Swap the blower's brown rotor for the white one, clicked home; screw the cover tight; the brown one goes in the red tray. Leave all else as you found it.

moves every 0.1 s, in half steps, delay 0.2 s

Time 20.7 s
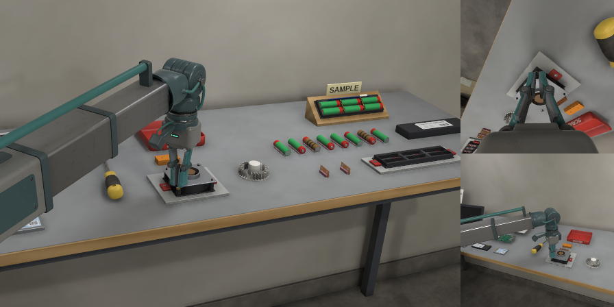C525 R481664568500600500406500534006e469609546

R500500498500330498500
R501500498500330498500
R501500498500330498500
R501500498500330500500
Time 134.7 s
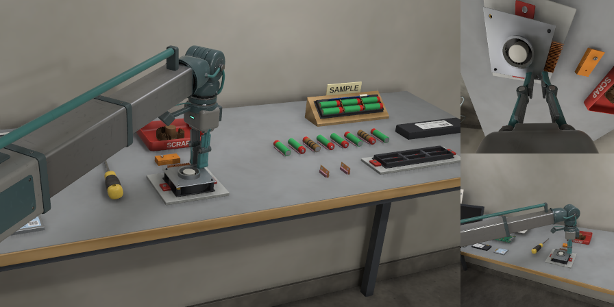C525 R491664593500600500438500579014e480609571

R500500500500330500500
R500500500500332500500
R500500500500332500500
R500500500500332500500
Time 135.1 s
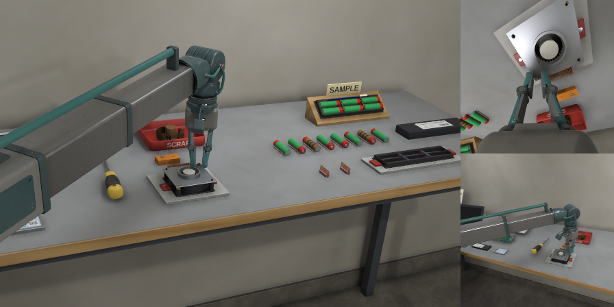C525 R491664593500600500401500489014e480609571

R500500500500330500500
R500500500500330500500
R500500500500330500500
R500500500500330500500
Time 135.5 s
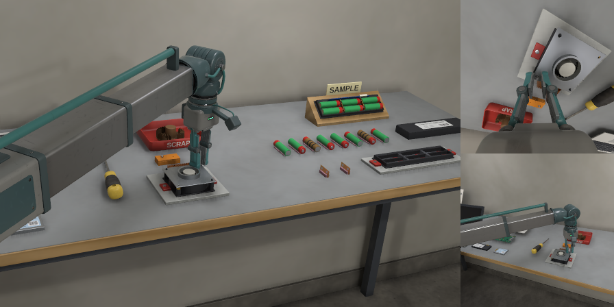C525 R491664593500600500446500416014e480609571

R500500500500330500500
R498500500500340500500
R498500500500380500500
hold
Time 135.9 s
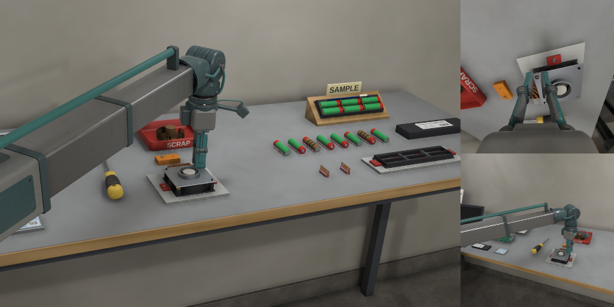C525 R491664593500600500532500405014e480609571

R500500500
hold
hold
hold
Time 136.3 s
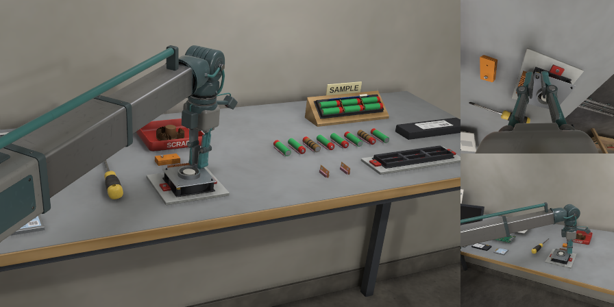C525 R491664593500600500574500433014e480609571

R500500500500502500486
R500500500500512500500
R500500500500554500500
R500500500500602500500
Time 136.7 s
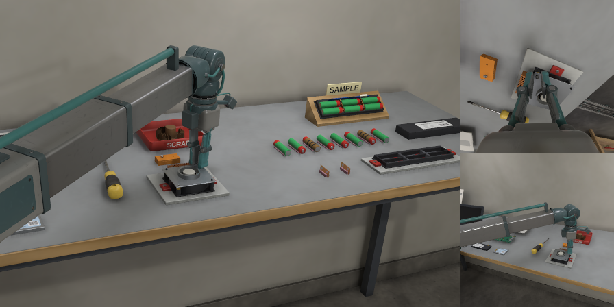C525 R491664593500600500575500434014e480609571

R500500500500640500500
R500500500500660500500
R500500500500666500500
R500500500500668500500
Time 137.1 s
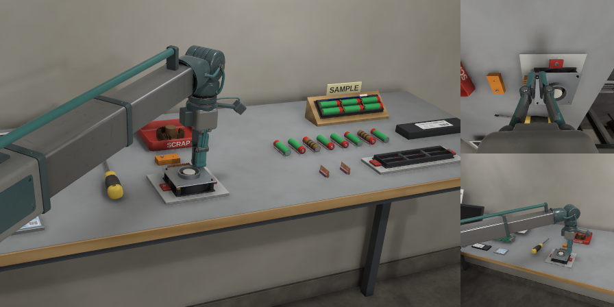C525 R491664593500600500533500406006e480609571

R500500500500668500500
R500500500500670500500
R500500500500670500500
R500500500500670500500
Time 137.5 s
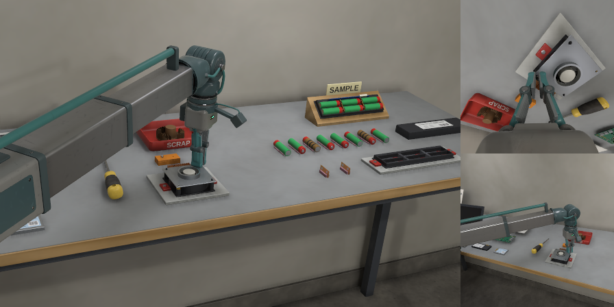C525 R491664593500600500448500414006e480609571

R500500500500670500500
R500500498500668500500
R500500498500668500500
R500500498500668500500
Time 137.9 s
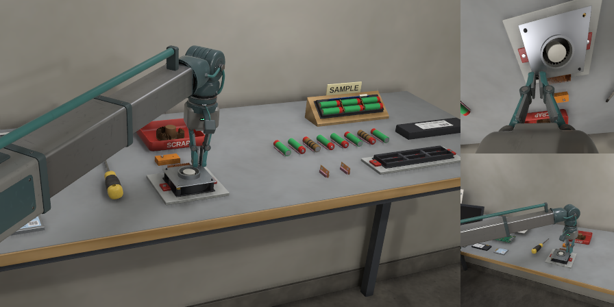C525 R491664593500600500401500487006e480609571

R500500498500670500500
R500500498500670500500
R500500498500670500500
R498500499500670502500
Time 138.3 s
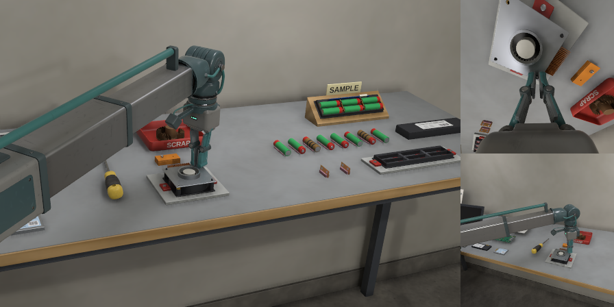C525 R491664593500600500420500561006e480609571

R498500500500670502500
R498500500500670502500
R498500500500668500500
R498500500500668500500
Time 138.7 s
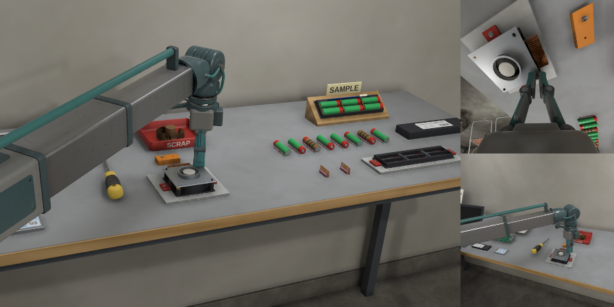C525 R491665593500600500509500600006e480609571

R498500500500668500500
R498500500500670500500
R500500500500670500500
R500500500500662500500
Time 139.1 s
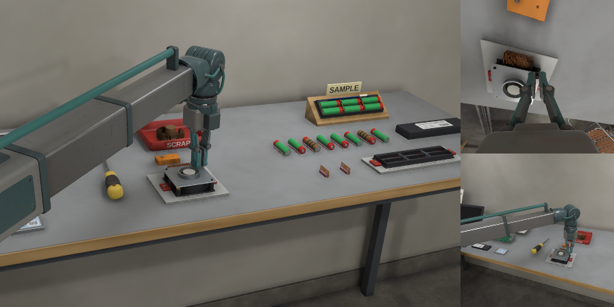C525 R491665593500600500583500556006e480609571

R500500500502620500500
hold
hold
R500500500500510500500
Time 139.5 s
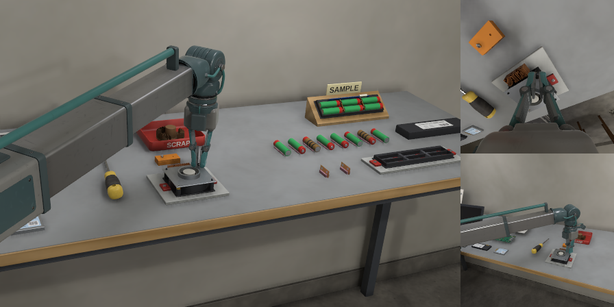C525 R491665593500600500598500480006e480609571

R500500500500504500500
hold
hold
R500500500500500500510
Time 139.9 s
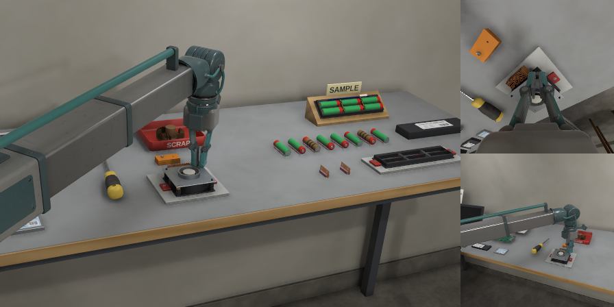C525 R491665593500600500596500473006e480609571

hold
hold
hold
R500498500500498500500
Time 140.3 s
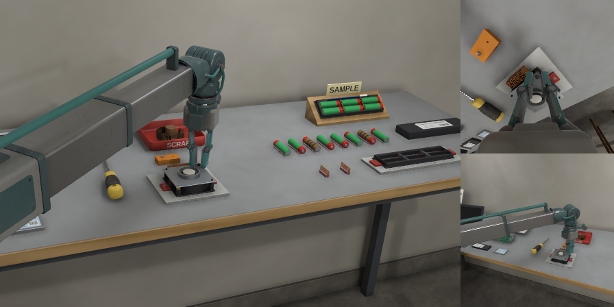C525 R491664593500600500596500472016e480609571

R500490500500488500500
R499480502500472500500
R493468506500438500500
R486460512500406500500
R474466521500376500500
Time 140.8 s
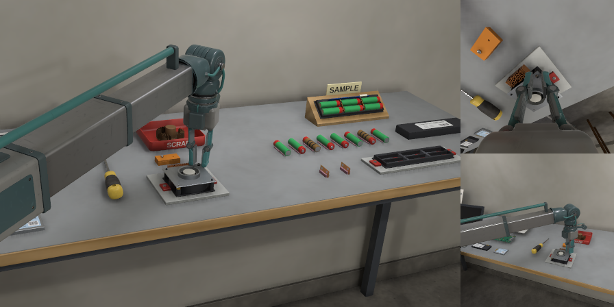C525 R491663593500600500597500477016e480608571

R464478530500356500500
R455492536500346500500
R452498539500342500500
R450500539500342500500
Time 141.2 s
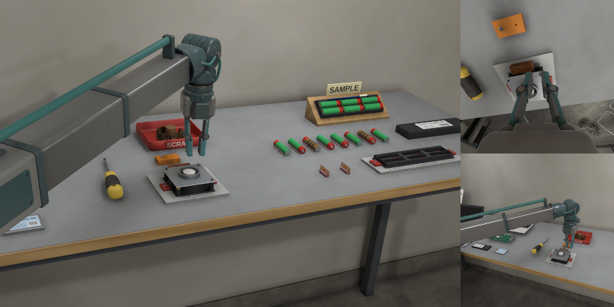C525 R488658596500600500595500533016e477604574

R450500539500340500500
R452500541500340500500
R452500541500340500500
R450500541500340500500
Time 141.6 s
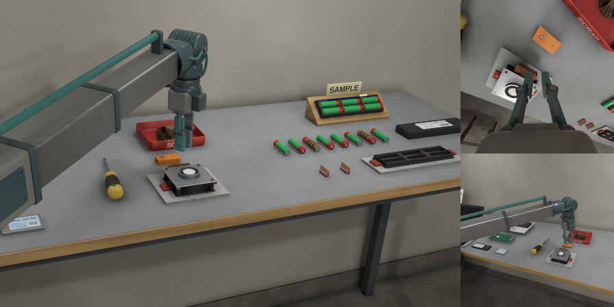C525 R481658602500600500539500592016e470603579

R452504539500342500500
R459516533500346500500
R467530525500358500500
R481538515500386500500
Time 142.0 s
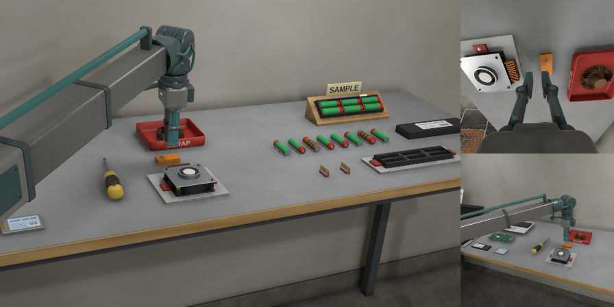C525 R473658608500600500457500590016e464603585

R490536509500418500500
R497524503500452500500
hold
hold
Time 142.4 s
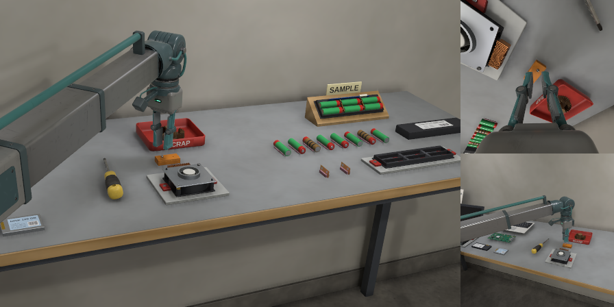C525 R469663611500600500411500545016e461608588

hold
hold
hold
R500512500
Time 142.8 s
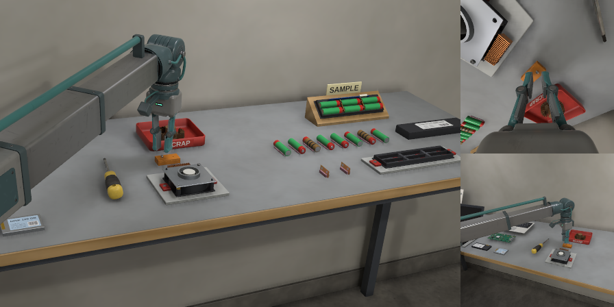C525 R469664611500600500406500535016e460609588

R500522500
R500530500
R500528500
hold
R500510500
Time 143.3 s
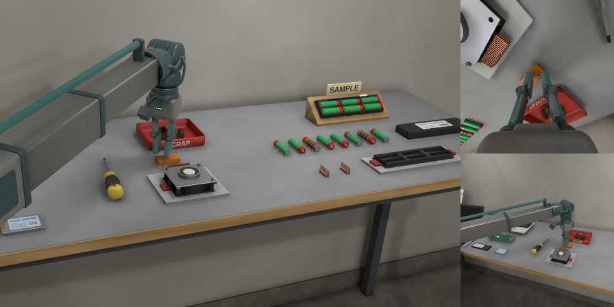C525 R469667611500600500406500535016e460611588

hold
hold
hold
R500500500500500500484
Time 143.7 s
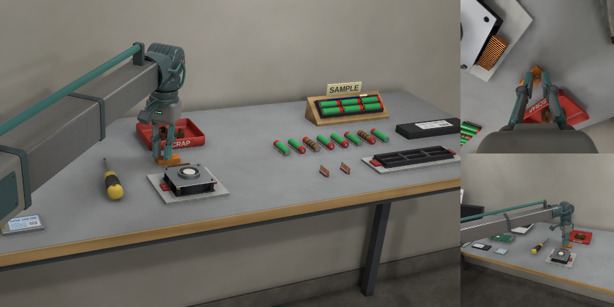C525 R469669611500600500406500535016e460613588

hold
hold
hold
hold
hold
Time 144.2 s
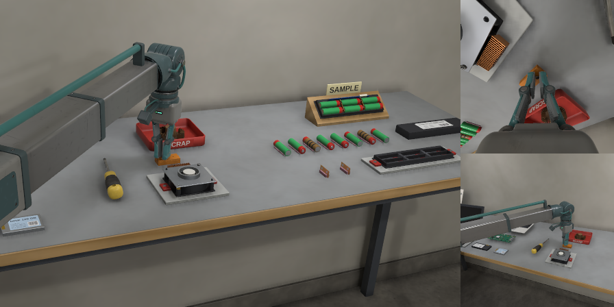C525 R469669611500600500406500535007e460614588

R498498500500498500500
R498490500500490500500
R500478500500480500500
R500454500500456500500
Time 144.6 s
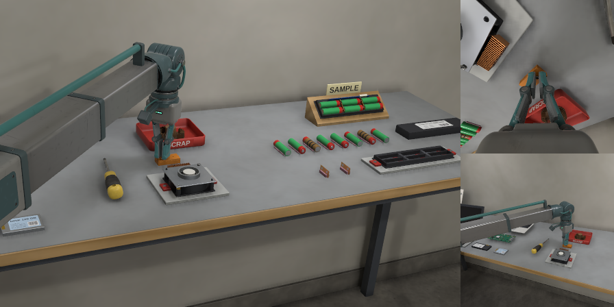C525 R469669611500600500406500535006e460614588

R501436496500432500500
R506432476500400500500
R513440452500378500500
R522460424500360500500
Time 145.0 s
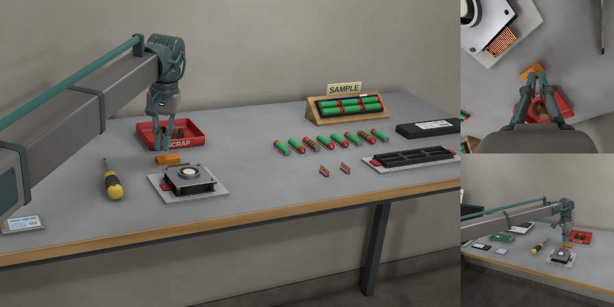C525 R469662611500600500401500512006e460609588

R526478405500352500500
R529492394500348500500
R530498389500348500500
R530500389500348498500
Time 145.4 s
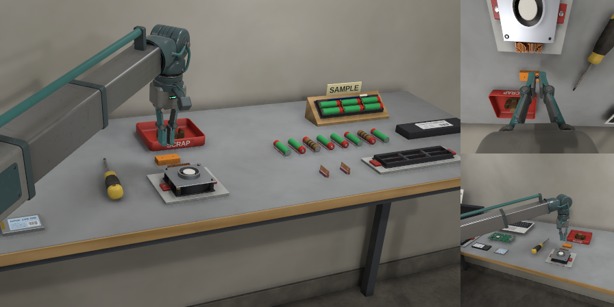C525 R472656600500600500418500443006e463602579

R532500389500348498500
R530500389500348498500
R531502391498348500500
R524514407498354500500
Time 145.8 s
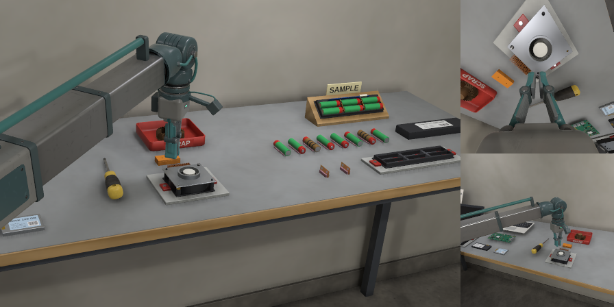C525 R477656583500600500484500401006e466602562

R518528432498366500500
R510534458500394500500
R505532480500422500500
R502520493500454500500
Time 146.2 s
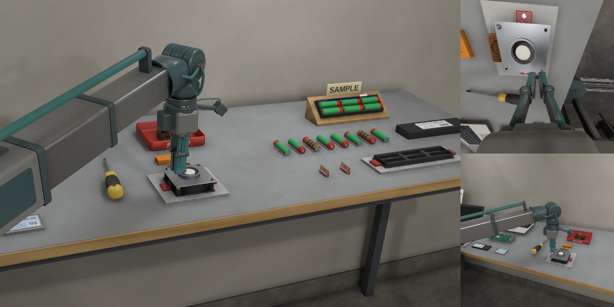C525 R481658569500600500556500417006e469603548

R501512498
hold
hold
hold
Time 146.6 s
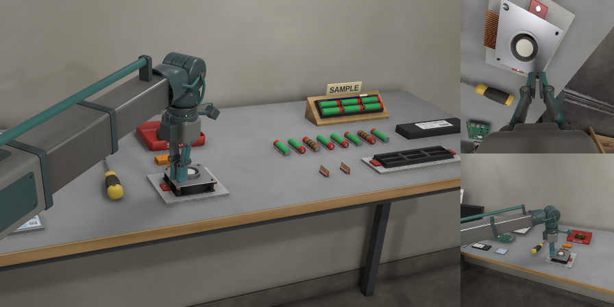C525 R481662568500600500576500435006e469607546

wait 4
R500502500
R500504502
R500508502
R500512502
R500514500
R500514500
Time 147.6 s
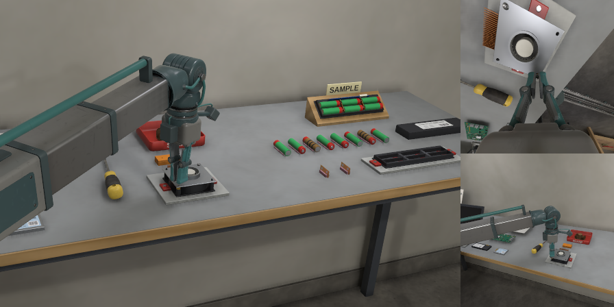C525 R481662568500600500576500435006e469608546

hold
hold
R500502500
hold
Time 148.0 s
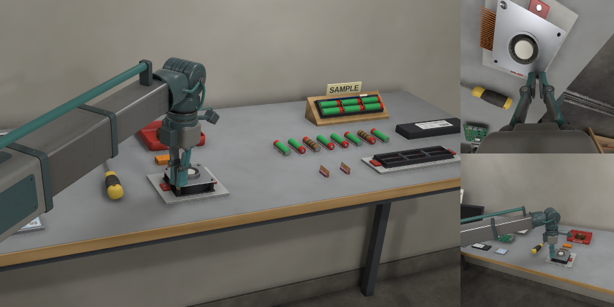C525 R481664568500600500576500435006e469609546

hold
R500502500500546500500
R500502500500594500500
R500502500500634500500
R500502500500650500500
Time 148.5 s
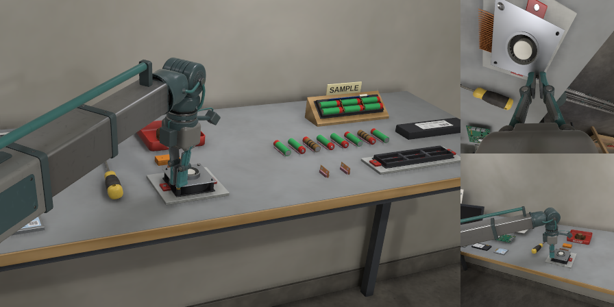C525 R481664568500600500570500428006e469609546

R500502500500656500500
R500502500500658500500
R500502500500660500500
R500502500500660500500
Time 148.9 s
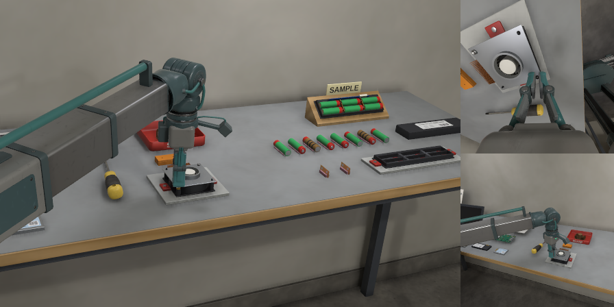C525 R481664568500600500500500400006e469609546

R500502500500660500500
R500502498500660500500
R500502498498660500500
R500502498498660500500
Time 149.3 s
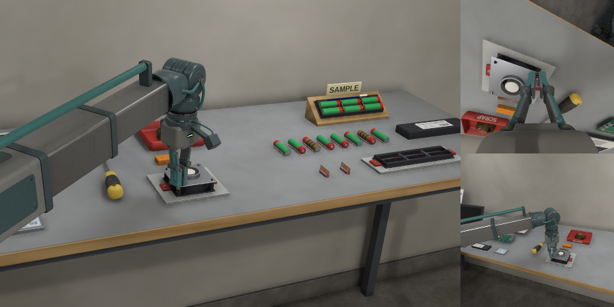C525 R481664568500600501426500433006e469609546

R500502498498660500500
R500502498500660500500
R500502498500660500500
R500502498500660500500
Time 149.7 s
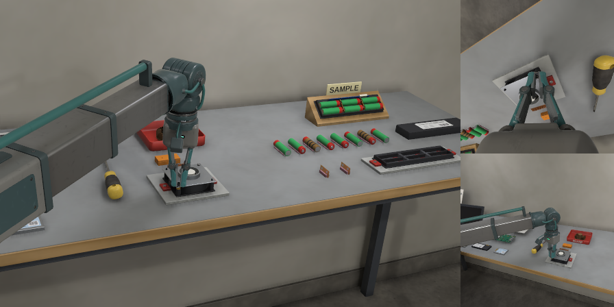C525 R481664568500600500401500511006e469609546

R500502498500660500500
R500502498500660500500
R500502498500660500500
R498502499500658500500
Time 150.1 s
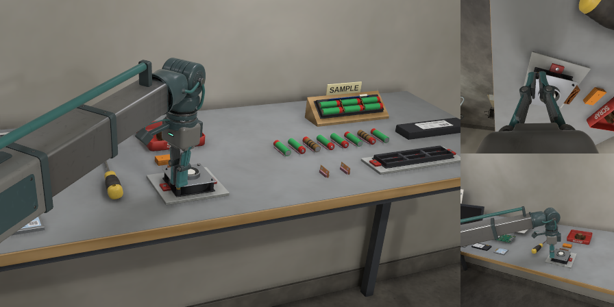C525 R481664568500600500442500581006e469609546

R498502499500658502500
R498502500500658502500
R500502500500660502500
R500502500500660500500
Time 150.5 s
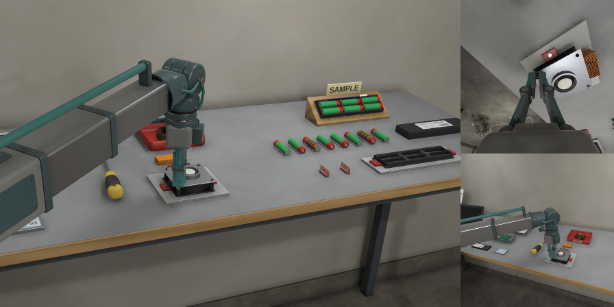C525 R481664568500600500521500598006e469609546

R500502500500660500500
R500502500500658500500
R500502500500658500500
R500502500500650500500
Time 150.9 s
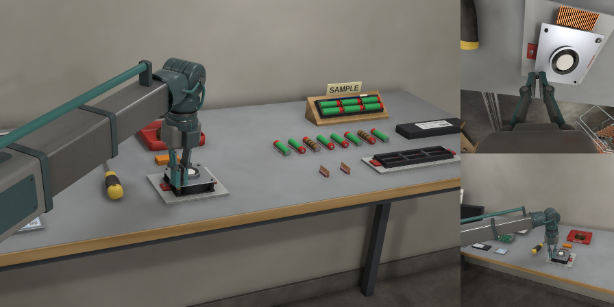C525 R481664568500600500587500549006e469609546

R500502500500612500500
R500502500500568500500
hold
hold
